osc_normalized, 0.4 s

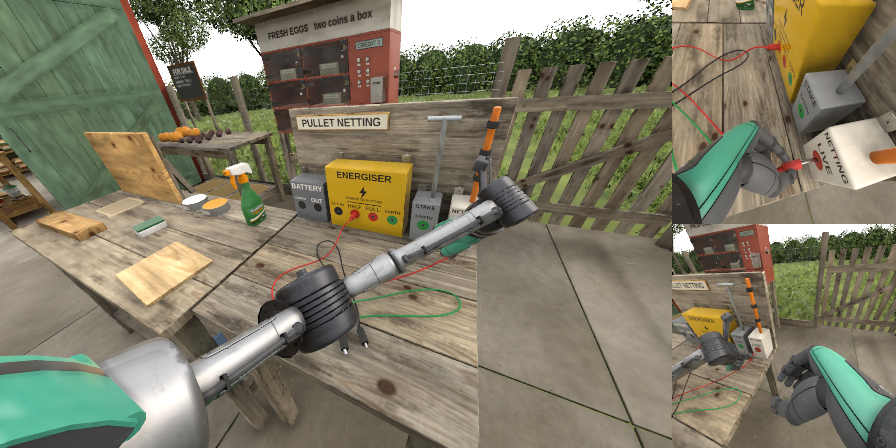R 521 -227 246, -2 65 -76, 100 3 0, 23, tips 15 28 124, 21 66 126, 4 66 125, -12 66 122, -27 68 109. L 689 -4 66, 59 -31 -75, 4 -91 41, 3, tips 16 -33 124, 16 -58 125, 7 -45 63, -10 -43 56, -22 -42 51. Base. Head 27 23. Camera 179 42 436, 72 42 -55, 44 -89 -10

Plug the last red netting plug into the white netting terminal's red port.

[0.000, 0.000, 0.000, 0.000, 0.000, 0.000, 0.54, 0.000, 0.000, 0.000, 0.000, 0.000, 0.000, 0.000, 0.000, 0.000, 0.000, 0.000, 0.000, 0.000, 0.000, 0.000, 0.045, 0.003, 0.001, 0.000, 0.000, 0.000, 1.00, 0.000, 0.000, 0.000, 0.000, 0.000, 0.000, 0.000, 0.000, 0.000, 0.000, 0.000, 0.000, 0.000, 0.000, 0.000, 0.000, 0.000, 0.000, 0.000, 0.000]
